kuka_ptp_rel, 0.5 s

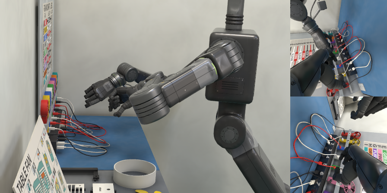R joints 43 21 -50 99 35 -51 -51, 557 5 145, 77 -1 -64, 1 100 -1, 13, tips 17 27 107, 17 67 108, 6 43 75, -10 40 66, -21 39 59. L joints 59 49 -86 138 4 -79 18, 415 144 162, 64 42 -64, -55 84 0, 28, tips 17 -17 107, 16 -77 107, 6 -44 74, -10 -40 66, -22 -39 59. Torso joints 337. Base. Camera 1 1626 601, 18 -96 -23, -98 -20 6

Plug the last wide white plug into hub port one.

R: PTP_REL {A1 -0.04, A2 0.05, A3 0.00, A4 0.09, A5 -0.01, A6 -0.02, A7 0.03}
R: GRIP(13.4)
L: PTP_REL {A1 0.22, A2 -0.71, A3 -0.53, A4 0.77, A5 -0.34, A6 -1.93, A7 1.05}
L: GRIP(28.9)
